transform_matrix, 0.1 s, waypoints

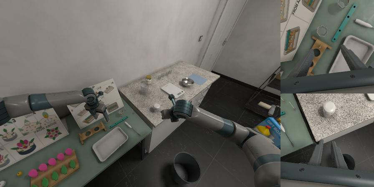R 537 -227 1050, 46 2 -89, 2 -100 -1, 24. L 616 235 988, 8 -3 -100, -32 -95 0, 84. Base. Head -6 41. Camera 140 -9 1638, 75 -7 -66, -10 -100 0
right matrix: 0.889 0.019 0.457 0.537 0.013 -1.000 0.017 -0.227 0.457 -0.009 -0.890 1.050; gripper: 0.024
left matrix: 0.943 -0.324 0.076 0.616 -0.323 -0.946 -0.029 0.235 0.081 0.003 -0.997 0.988; gripper: 0.084
base: 0.000 0.000 0.000
head: -0.100 0.720

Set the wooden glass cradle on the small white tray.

right matrix: 0.890 0.019 0.456 0.536 0.013 -1.000 0.017 -0.228 0.457 -0.009 -0.890 1.049
left matrix: 0.898 -0.426 0.114 0.615 -0.422 -0.905 -0.057 0.260 0.127 0.003 -0.992 0.988
head: -0.102 0.731
